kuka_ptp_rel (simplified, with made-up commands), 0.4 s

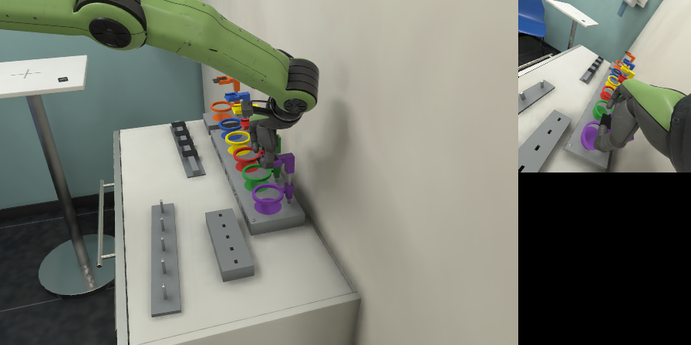R joints -57 94 43 68 73, 292 -657 153, -4 8 -100, 87 49 0, 23, tips 16 20 106, 17 73 108, 6 44 75, -10 40 66. Torso joints 826. Base. Camera -431 -826 602, 82 19 -54, 23 -97 0

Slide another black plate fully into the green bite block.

PTP_REL {A1 0.42, A2 0.04, A3 -1.20, A4 4.46, A5 0.71}
GRIP(24.0)
SET_thumb({thumb_x -0.1, thumb_y -0.9, thumb_z 0.1})
SET_index({index_x 0.0, index_y 0.9, index_z 0.0})
